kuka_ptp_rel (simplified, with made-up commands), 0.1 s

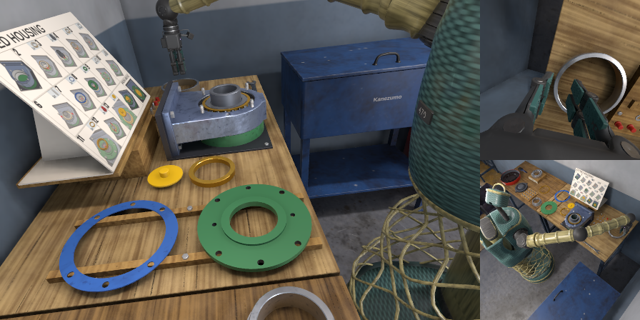R joints 115 41 32 47 -47 -75 -20, 912 -655 926, 1 0 -100, -19 98 0, 36. Torso joints 564. Base. Camera 481 559 1266, 14 -82 -55, -99 -11 -9

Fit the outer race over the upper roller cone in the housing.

PTP_REL {A1 -0.48, A2 0.04, A3 -0.01, A4 -0.20, A5 0.12, A6 0.34, A7 -0.22}
